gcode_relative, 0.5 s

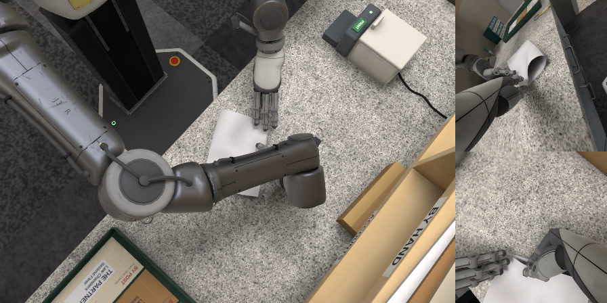R 541 -7 22, -87 3 -48, 48 25 -84, 0, tips 17 40 136, 18 56 136, 7 46 73, -11 45 66. L 443 133 24, 13 25 -96, -52 84 15, 39, tips 30 -105 101, 29 -155 105, 5 -165 110, -19 -156 106. Camera 623 -233 953, -15 17 -97, 75 66 -1

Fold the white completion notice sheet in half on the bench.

T1 G91 G1 X1.0 Y0.4 Z4.0 A0.0 B0.0 C0.0 S3.4
T1 M100 (thumb) -1.5 -15.2 1.1
T1 M100 (index) -1.9 17.1 1.9
T1 M100 (middle) 0.1 -1.5 2.4
T1 M100 (ring) 0.0 -1.3 5.2
T2 G91 G1 X0.4 Y-1.2 Z-19.3 A0.0 B0.0 C0.0 S38.5
